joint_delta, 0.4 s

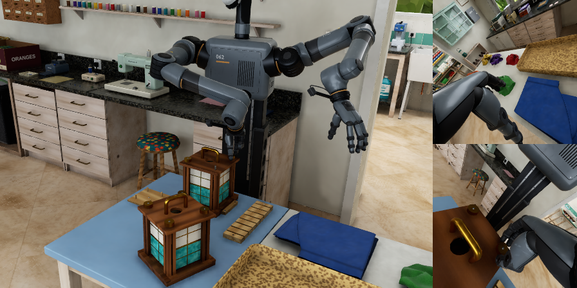R joints 85 20 -86 90 122 -86 -108, 383 79 199, 1 1 -100, -99 -15 -1, 29, tips 17 24 123, 26 70 125, 6 69 124, -13 40 67. L joints 39 125 -51 116 -100 53 -112, 453 474 339, -1 0 -100, -71 -70 1, 96, tips 17 13 122, 29 -106 123, 6 -107 125, -18 -107 121. Torso joints 771. Base. Camera 1789 485 824, -88 -29 -37, -33 94 3

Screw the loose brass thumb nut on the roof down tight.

R558393445494386347135495t501502499i500497500m500498499r500500499 L498497499501495499505500t500500500 T503 B500500500
